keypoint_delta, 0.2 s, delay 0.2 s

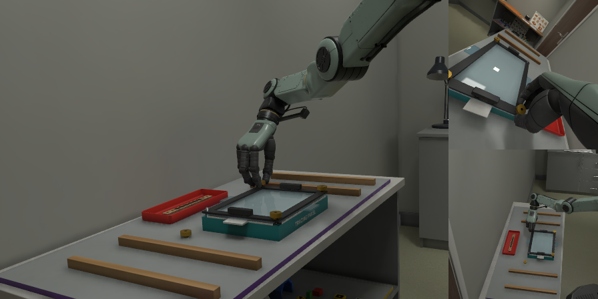R 82 291 1359, 0 100 0, -69 0 -73, 23, tips 20 35 148, 30 77 150, 8 77 150, -13 48 79. Base. Camera 370, -1 15 99, 100 6 0

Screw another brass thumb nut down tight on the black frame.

R500500499491501483511501518t500507498i500495499m500496499r500500500 B500500500
